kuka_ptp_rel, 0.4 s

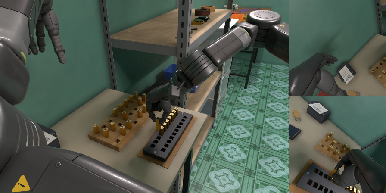R joints 110 34 -100 121 57 -74 83, 481 -59 878, 2 0 -100, 98 20 2, 2, tips 15 35 124, 16 58 125, 7 45 63, -10 43 56, -22 42 51. L joints 116 27 -67 72 69 -97 40, 620 161 1133, 0 0 -100, -100 0 0, 96, tips 15 12 123, 21 -106 124, 4 -106 125, -13 -107 122, -28 -104 102. Torso joints 190. Base. Camera 139 345 1283, 60 -61 -51, -73 -68 -5

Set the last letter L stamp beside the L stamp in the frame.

R: PTP_REL {A1 -2.33, A2 -0.17, A3 -1.09, A4 0.11, A5 -3.20, A6 0.54, A7 1.22}
R: GRIP(0.0)
L: PTP_REL {A1 0.01, A2 0.04, A3 0.01, A4 0.10, A5 0.01, A6 -0.03, A7 0.05}
